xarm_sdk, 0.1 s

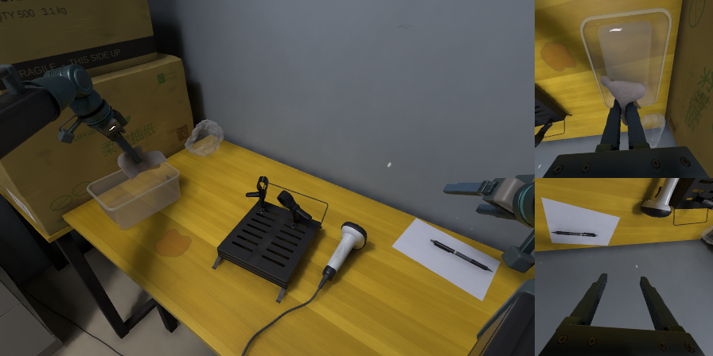R 510 -702 240, 77 -14 -62, 47 79 40, 60. L 873 -22 164, 21 -27 -94, 78 63 -1, 9. Camera 169 -271 595, 79 -13 -60, -16 -99 0
right.set_servo_cartesian([509.9, -701.5, 240.2, 147.0, 42.5, 125.8])
right.set_gripper_position(638)
left.set_servo_cartesian([873.4, -22.4, 163.6, -179.6, 19.9, 129.3])
left.set_gripper_position(92)

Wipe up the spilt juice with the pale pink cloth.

right.set_servo_cartesian([509.7, -701.5, 240.4, 147.0, 42.5, 125.8])
left.set_servo_cartesian([832.5, -39.3, 162.8, -179.6, 19.8, 131.3])
left.set_gripper_position(46)
